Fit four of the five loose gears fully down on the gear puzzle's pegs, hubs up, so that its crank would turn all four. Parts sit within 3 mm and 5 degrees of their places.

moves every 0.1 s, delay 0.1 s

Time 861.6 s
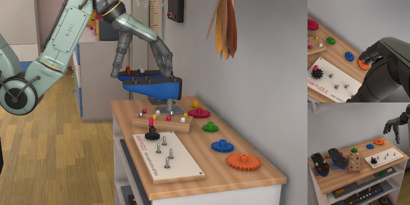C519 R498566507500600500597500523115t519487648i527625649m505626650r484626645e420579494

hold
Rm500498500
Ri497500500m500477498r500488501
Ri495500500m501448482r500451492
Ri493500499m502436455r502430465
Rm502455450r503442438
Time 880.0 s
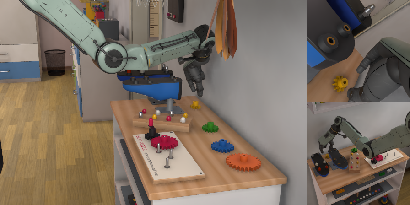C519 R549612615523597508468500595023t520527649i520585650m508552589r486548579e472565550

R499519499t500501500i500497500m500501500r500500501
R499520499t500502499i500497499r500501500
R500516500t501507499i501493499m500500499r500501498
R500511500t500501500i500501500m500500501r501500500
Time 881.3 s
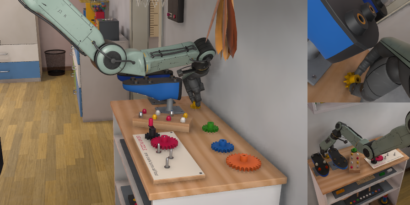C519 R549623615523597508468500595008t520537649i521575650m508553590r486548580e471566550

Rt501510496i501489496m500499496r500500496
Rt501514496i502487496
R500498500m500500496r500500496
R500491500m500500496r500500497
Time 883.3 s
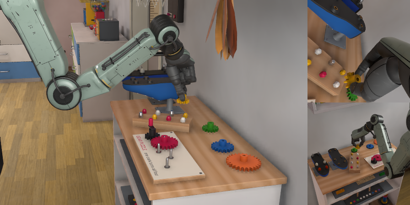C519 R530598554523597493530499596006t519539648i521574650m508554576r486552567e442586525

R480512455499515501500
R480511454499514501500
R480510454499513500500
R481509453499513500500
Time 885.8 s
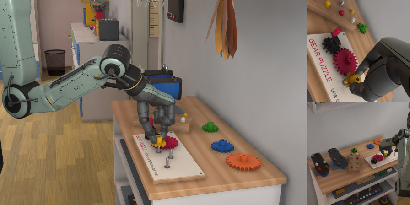C519 R511614506515597482574501567006t519539648i521574650m508554576r486552567e411592522

R500505500
R499505500
R499505500
R500505500
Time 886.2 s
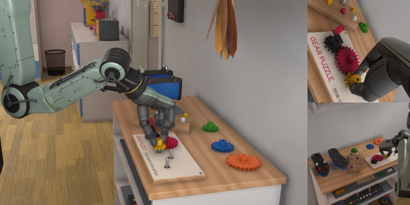C519 R511616506515597482574501567006t519539648i521574650m508554576r486552567e410592523

R500505500
R500504500
R500503500
hold
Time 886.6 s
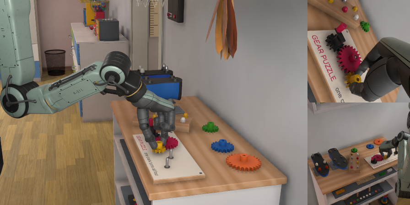C519 R511618506515597482574501567006t519539648i521574650m508554576r486552567e409592523

hold
Rt503513496i502488496
hold
R500501500t501507498i501494498
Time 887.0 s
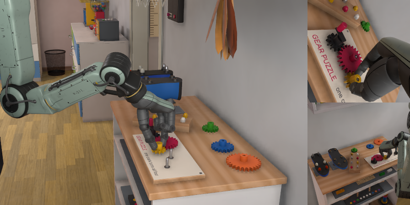C519 R511619506515597482574501567006t519539648i521574650m508554576r486552567e409592523

Rt499500500i500499500
R499501501t499499500i500501500
Rt500499500
R500500500t500499500i500501500
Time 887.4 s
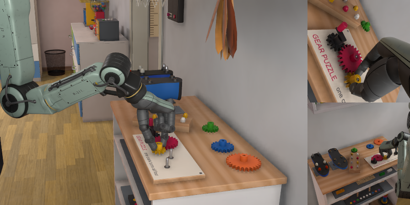C519 R511619506515597482574501567008t519537648i521575650m508554576r486552567e409592523

R500499500i500501500
R500498500t500495500i499505500m500500501r500500501
R500497500t501491500i499510500m500501504r500498505
R500496500t501490500i499509500m500499505r500499506
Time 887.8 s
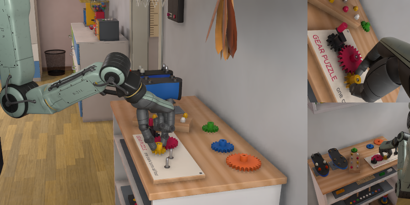C519 R511619506515597482574501567011t519535648i521577650m508554576r486552568e409592523

R500495500m500499509r500499506
R501491500t500497500m500499509r500499506
R502486500r500498505
R510483503500499500500r500498504
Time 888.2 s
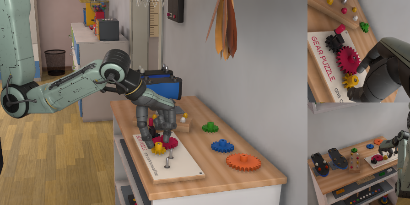C519 R511617506515597482574501567024t520526648i520586650m508553584r486551574e410592523

R524484508499498499500m500500502
R536487511498496497500
R542491512497495496500
R543495513497494496500
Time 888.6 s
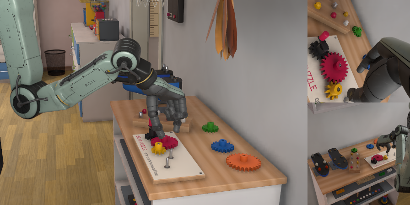C519 R521609509518597481572501569025t520526648i520587650m508552589r486548579e420591520

R543499513497494496500
R543503513497494495500
R543507513497494495500
R541508513497495496500
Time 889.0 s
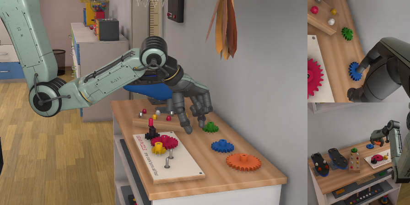C519 R540608515525594478565501576025t520526648i520587650m508552590r486548579e434588518

R538506512498496496500
R531504509499497497500
R522503506499498498500
R512502503499499498500
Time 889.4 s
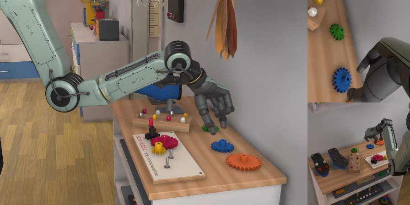C519 R556611520530593476561501579025t520526648i520587650m508552590r486548579e445585518

R505500501
hold
hold
hold
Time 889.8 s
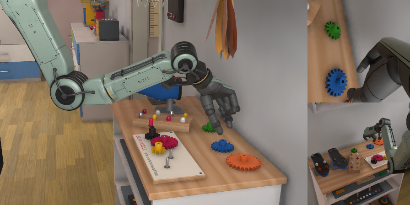C519 R561611521532592476560500580025t520526648i520587650m508552590r486548579e447584518

R499508499t500503500i500497500
R499516499t500504500i500496500
R499520499501500500500t500500501i499500500
R499520499t500504499i500496499m500500499
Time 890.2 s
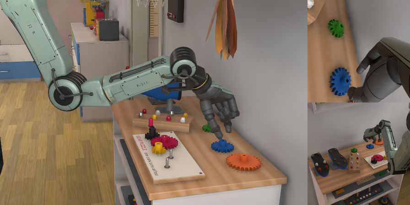C519 R560615521532592476560500580021t520528648i520584650m508552590r486548579e446584518

R499517500t500501500i500499500m499500500
R499512501t500503500i500498500
Rt500507499i501494499m500500498r500500498
R500501500t499500500i500500501m500500501r500500501
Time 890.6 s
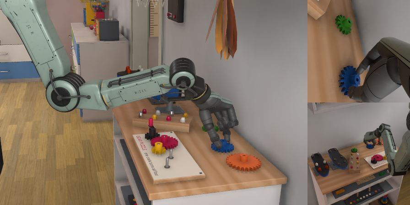C519 R560623521532592477560500580018t520530649i520583650m508552589r486548579e444585518

Rt500498500m500500501r500500501
hold
Rt500500501i500497500
Rt500505500i501493499
Rt500508500i501490499
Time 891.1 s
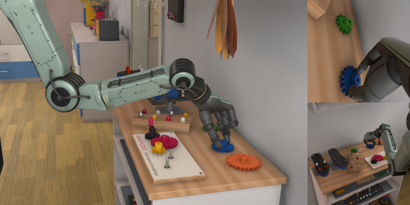C519 R560623520532592477560500580017t519531649i520581651m508552589r486548580e444585518

Rt500511500i500499500
Rt501505499i501494499m500500499r500500499
Rt501510497i501488497m500500496r500500497
R499499500t502514495i503482495r500500496
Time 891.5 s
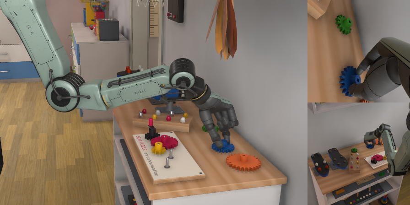C519 R560623520532592477560500580014t519534650i520580651m508552589r486548579e444585518

R497492499m500500496r500500496
R493484496t501515496i502484496m500500496r500500497
R482478489m500500496r500500497
R470475483m500500496r500501497
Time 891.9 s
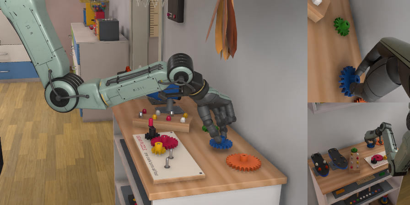C519 R559619520532592477560500580006t520538648i522573649m508553584r486548575e443585518

R462476479
R458479477500500500500t502513496i502488496m500500496r500501497
R456485475
R455492475m500500497r500501497
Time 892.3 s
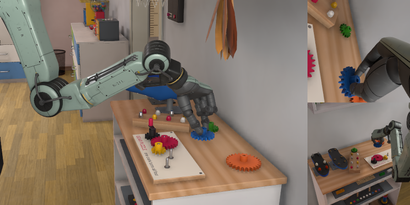C519 R540608510533592477560499580006t519538648i521573650m508553579r486549571e433588517

R457500475m500501498
R461507477
R471510483m500501499r500502499
R482509489
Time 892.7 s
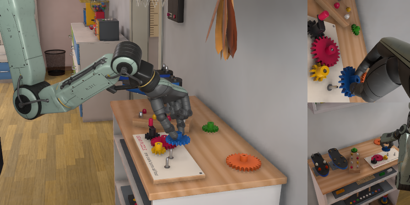C519 R524607500533592477560498580006t520538648i521573650m508554576r486550568e421591518

R491506494499499501500t501510497i501490496r500501499
Rt501506499i501495498
Rt501504499i501496499
hold
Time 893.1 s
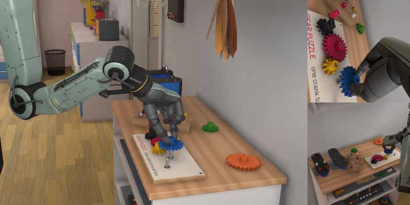C519 R519610497533592477559499581007t520537648i521573649m508554576r486552567e417591519

R500501500m500500501r500500501
R500503500501500500500t500506499i500494499
R499504500
R499505500502500499500
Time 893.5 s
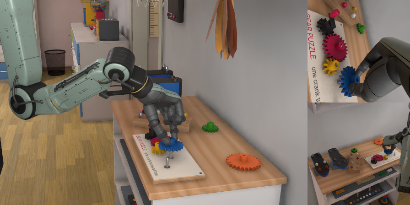C519 R519611497533592478559499581007t520537648i521574650m508554577r486552568e417591519

R500506501
R500506500
R500505500
R500505500
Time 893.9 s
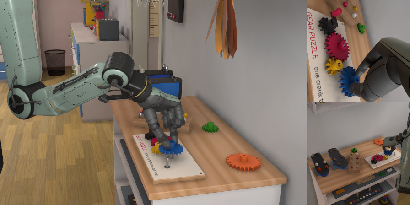C519 R519613497533592479559497581007t520538648i521574650m508554577r486552568e416592519

R500505500
R499504500
R499504500
R500505500
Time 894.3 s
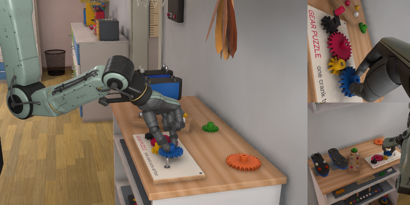C519 R519615497533592479559497581007t520538648i521574650m508554577r486552568e415592520

R500505500
R500505500
R500505500
R500504500i501493498
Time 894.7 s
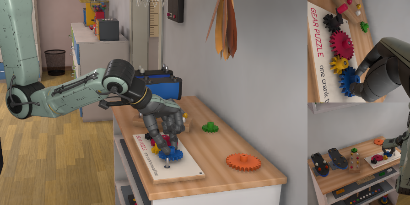C519 R519618497533592479559497581007t519538648i521574650m508554577r486552568e414592520

R500502500
hold
hold
R500501500t500503499i500497499
Rt500501500i500501500
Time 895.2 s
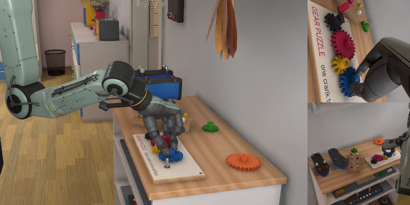C519 R519619497533592479559497581007t519538648i521574650m508554577r486552568e414592520

Rt500499500
hold
R500499500t500499500i500501500
R500498500t501498500
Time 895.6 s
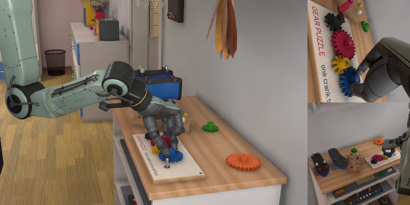C519 R519619497533592479559497581009t519536648i521575650m508554577r486552568e414592520

R500497500t500495500i499505500
R500497500t500492500i499508500m500498504r500498505
R500496500t500491500i499510500m500499504r500497508
R500493500m500499509r500497508
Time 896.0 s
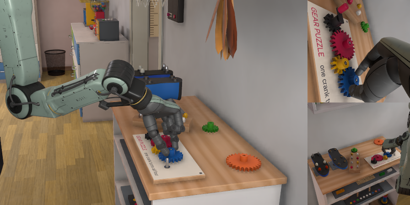C519 R519618497533592479559497581016t519531648i520580650m508553578r486551569e414592520

R501487502r500499506
R504483507t500499500m500500503
R513482519500499501500m500500503r500500502
R521484532
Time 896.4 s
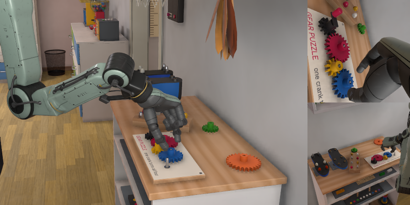C519 R520613498534592479559497581025t519526648i520587650m508552586r486549578e416592519

R525487540500498500500
R526491543500498500500m500501502
R527496544500498501500
R527500544
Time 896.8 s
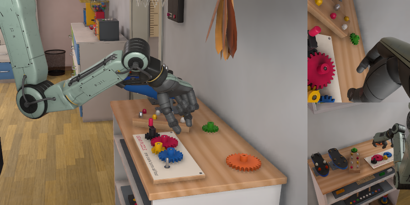C519 R530607515533592479557499582025t519525648i520587650m508552589r486548579e424591519

R527504544501498500500
R526507544501498500500
R526508543500498500500
R526507542500498500500
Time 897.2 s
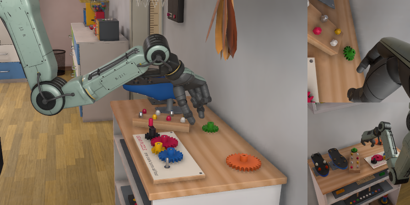C519 R542608535532593479555500583026t519525648i520587650m508553589r486548579e433589522

R526506541501498500500
R524505538
R518504529
R511502518500499499500
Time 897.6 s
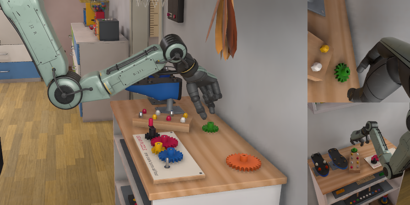C519 R553611553531593480553501585026t519525648i520587650m508553589r486548579e443586528

R505501508
R501501502
hold
hold
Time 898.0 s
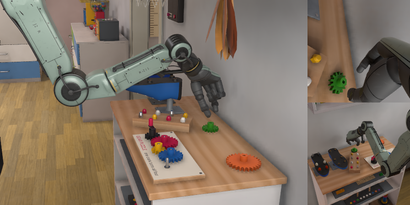C519 R556612558532593480553500585026t519525648i520587650m508553589r486548579e446585529

R500507499t500503500i500495499
R499515499t500501500i500497499
R499519499t501506499i501493499m500500499r500500499
R499520499t500502500i500498500m499500500r500500501
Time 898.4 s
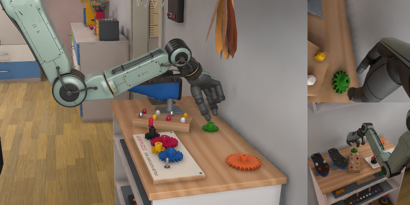C519 R556616558532593480553500585022t519527648i520584649m508553589r486548579e444585529

R500516499
R500511499t500506499i500495499m500500498r500500498
R500506500t500501500i500500501m500500501r501500500
Rt500503500i500497500m500499500r500500499
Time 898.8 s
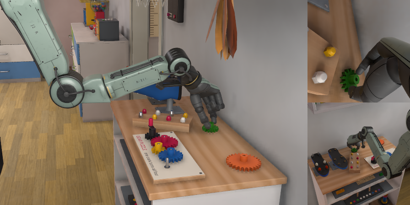C519 R556622557532593480553500585015t520532648i520579649m508553588r486548579e443586529

Rt500498501i500503501m500500502r500500501
hold
Rt500500501i500499500r500500501
Rt500504500i500494500
Rt500508500i501490500
Rt500510500i501490500
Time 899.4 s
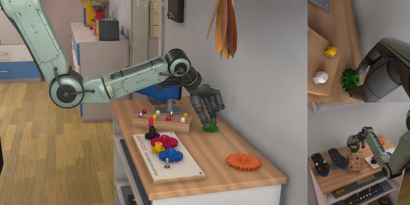C519 R556622557532593480553500585015t520532649i521579650m508553590r487548580e442586529

Rt500504500i501494500
Rt500502499i500496499m500500499
Rt501508497i501491497m500500497r500500498
Rt501515495i502486495m500499496r500500496
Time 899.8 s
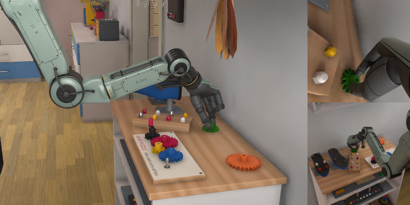C519 R556622557532593480553500585008t519536649i521573651m508553590r487548580e442586529

R499499499t502516495i503486495m500500496
R498493496t502517495i503484494m500500496r500500496
R496486490500501500500t502516496m500500496r500500497
R491482477501504500500i502484495m500500496r500500497
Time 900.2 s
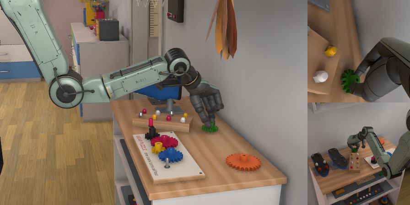C519 R555621557532593480553500585006t519538648i522572650m508553585r487548575e442586528

R485482464500507500500m500500496r500501497
R481483458500509500500
R479485455500510501500m500500496r500501497
R478487454499511501500
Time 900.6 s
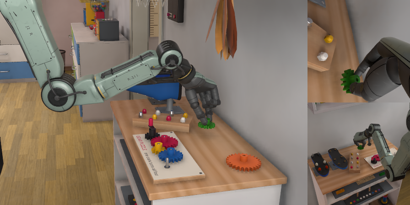C519 R549613543531593478560499580006t519538649i522572650m508553580r487549571e437588525

R478488455499512501500m500501497r500501497
R476490455500512500500
R474492455499512500500
R473494455499513501500t503516496r500501499
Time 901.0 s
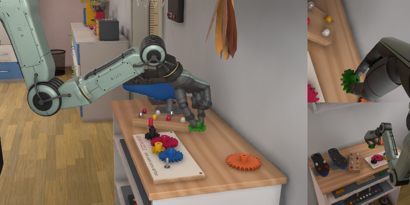C519 R539608522526593474573499568006t519538649i522572650m508554576r487550568e428590521

R473495456499513501500
R474497455499512501500
R474499455499511501500
R475502456499509500500
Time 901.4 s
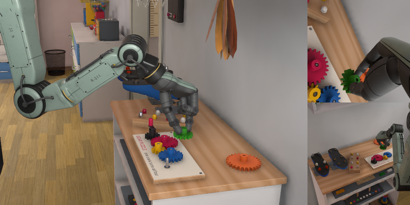C519 R529606505521593470583499555006t519538649i522573650m508554576r487551567e420591520

R478506460499508500500
R484510471499506501500
R491511483499504501500
R497507492
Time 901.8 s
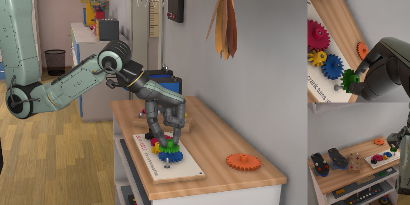C519 R518608485517593467590499543006t520538649i522573650m508554576r487551567e414592521

hold
hold
hold
R499501500500501500500
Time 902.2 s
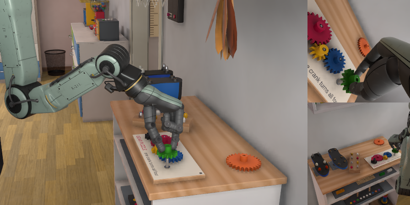C519 R517610483516593466591500542006t520538649i522573650m508554576r487551567e413592521

R499502500500503499500
R500502500500504498500
R500502501501504498500
R500503501501503498500
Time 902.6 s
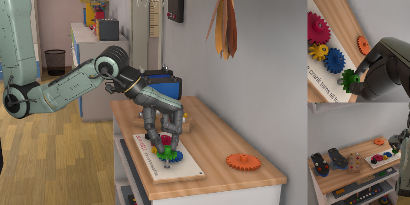C519 R517611483516593466593498538006t520538649i522573650m508554576r487551567e412592522

R500505500500502499500
R500506500
R500506500500501500500
R500505500
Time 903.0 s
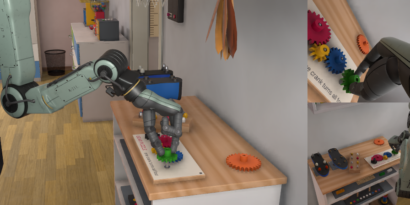C519 R517613483516593466594497535006t520538649i522573650m508554576r487551567e410592523

R500505500
R499506500
R499506500t504516495
R500505500
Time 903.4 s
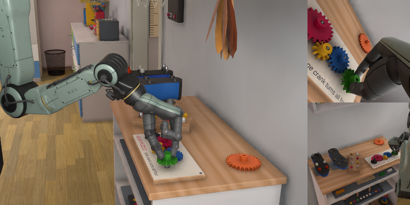C519 R517615483516593466594497535006t520538649i521573651m508554576r487551567e409592523

R500505500
R499505501
R499505501
R500504500
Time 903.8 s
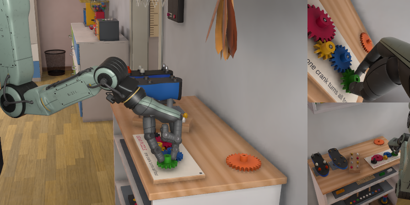C519 R517618483516593466594497535006t521539649i521573651m508554576r487551567e408592524

R500502500
hold
hold
R499501501t501508498i501492498
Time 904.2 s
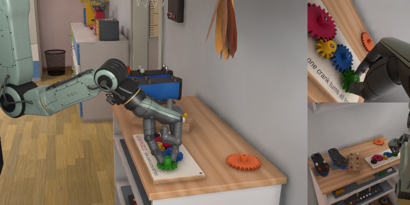C519 R517618483516593466594497535006t521538649i521573651m508554576r487551567e408592524

Rt500499500i500499500
R500501500i500501500
R500500500
R500499500t501500500
